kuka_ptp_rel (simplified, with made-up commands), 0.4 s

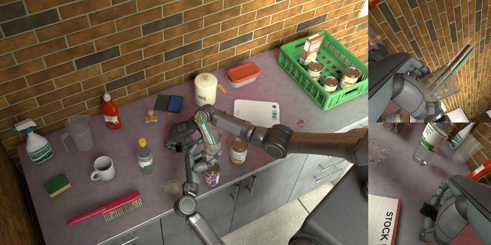R joints 52 -1 40 31 -59 -46, 806 -19 -4, 2 1 -100, 61 79 2, 17, tips 20 30 128, 20 79 129, 7 52 88, -12 48 79, -26 47 71. L joints 13 -2 101 88 -57 29, 587 3 260, -17 -95 26, -98 18 0, 58, tips 19 -22 148, 28 -103 151, 7 -93 150, -12 -51 67, -26 -50 60. Torso joints 892. Camera 52 666 1492, 45 -43 -79, -70 -72 -1

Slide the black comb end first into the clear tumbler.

R: GRIP(11.4)
R: SET_thumb({thumb_x 0.5, thumb_y 2.3, thumb_z -0.1})
R: SET_index({index_x 0.9, index_y -4.7, index_z -0.6})
R: SET_middle({middle_x 0.0, middle_y 0.0, middle_z -1.1})
R: SET_ring({ring_x 0.0, ring_y 0.3, ring_z -1.3})
L: GRIP(43.9)
